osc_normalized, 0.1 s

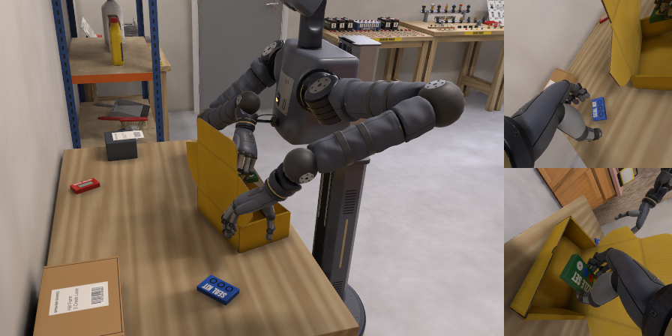R 282 110 138, 37 2 -93, -8 100 0, 51, tips 15 14 125, 21 81 126, 4 81 126, -12 76 122, -28 76 109. L 329 447 168, 0 0 -100, -86 50 0, 70, tips 15 -4 124, 21 -89 125, 4 -89 125, -13 -90 122, -28 -91 108. Base. Camera 567 1313 778, -23 -86 -45, -97 24 4

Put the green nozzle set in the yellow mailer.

[-0.017, 0.116, -0.048, 0.004, 0.001, 0.022, 0.23, 0.006, -0.001, -0.003, 0.000, 0.000, 0.000, 0.000, 0.000, 0.000, 0.000, 0.000, 0.000, 0.000, 0.000, 0.000, 0.000, 0.000, 0.000, 0.000, 0.000, 0.000, -0.46, 0.000, 0.000, 0.000, 0.000, 0.000, 0.000, 0.000, 0.000, 0.000, 0.000, 0.000, 0.000, 0.000, 0.000, 0.000, 0.000, 0.000, 0.000]
